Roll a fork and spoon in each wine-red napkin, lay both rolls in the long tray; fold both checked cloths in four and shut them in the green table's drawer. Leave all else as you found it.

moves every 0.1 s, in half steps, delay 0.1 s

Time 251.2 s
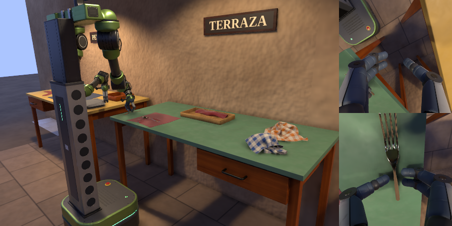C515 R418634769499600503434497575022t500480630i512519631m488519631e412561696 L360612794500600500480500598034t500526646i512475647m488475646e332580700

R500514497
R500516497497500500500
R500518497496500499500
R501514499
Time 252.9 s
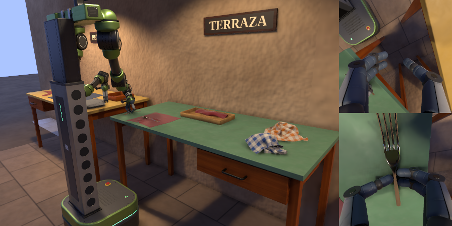C515 R418638769500600500434500575006t500487629i512510631m488511631e412557700 L360612794500600500480500598034t500526646i512475647m488475646e332580700

Rt500500501i500499499m500499499
Rt500502498i500499498m500498498
Rt500504497i500497497m500496497
Rt500505497
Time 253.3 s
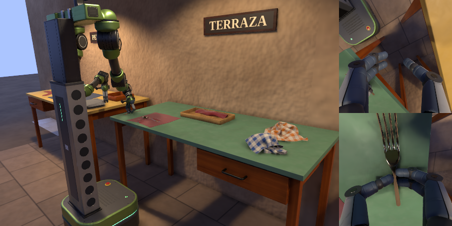C515 R418638769500600500434500575004t500488629i512509631m488510631e412557700 L360612794500600500480500598034t500526646i512475647m488475646e332580700

hold
hold
Rt500504499
hold
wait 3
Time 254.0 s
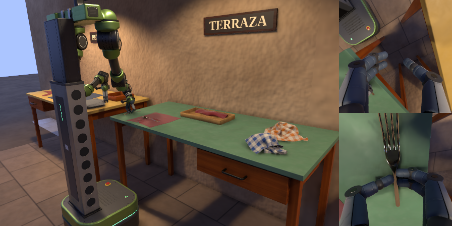C515 R418638769500600500434500575003t500489628i512509630m488509630e412557700 L360612794500600500480500598034t500526646i512475647m488475646e332580700

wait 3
R499500496
R499496496
R499492496
R500488497
R500484497
R500482497
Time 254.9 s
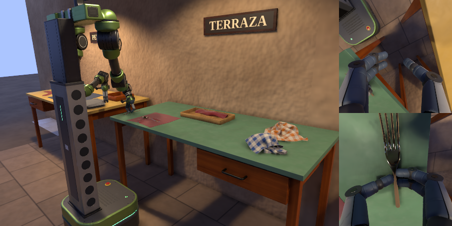C515 R418637769500600500434500575003t500489629i512509630m488509630e412558699 L360612794500600500480500598034t500526646i512475647m488475646e332580700

R501480496503498500500
R501480496504496501500
R500484497
R500488497504496501500
